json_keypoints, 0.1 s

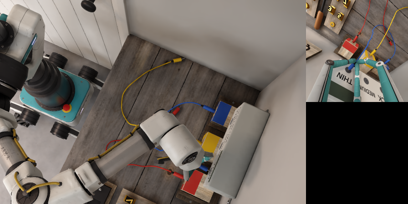R 703 -101 240, 23 1 -97, -7 100 0, 1, tips 0 -10 199, 2 3 198, -5 4 197. Base. Camera 610 -214 1508, -8 18 -98, 92 40 0
{"arm": {"points": [675.3, -102.2, 356.2, 703.9, -110.9, 239.5, 702.3, -90.2, 239.5], "thumb": [0.0, -10.3, 198.6], "index": [2.5, 2.8, 198.3], "middle": [-5.2, 3.7, 197.3]}, "base": [0.0, 0.0, 0.000]}

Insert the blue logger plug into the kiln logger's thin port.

{"arm": {"points": [677.4, -102.8, 355.3, 708.5, -114.3, 239.3, 706.5, -88.5, 239.1], "thumb": [0.0, 3.7, 193.1], "index": [-14.6, -8.2, 189.8], "middle": [8.8, -4.8, 190.8]}, "base": [-0.1, -0.1, 0.000]}
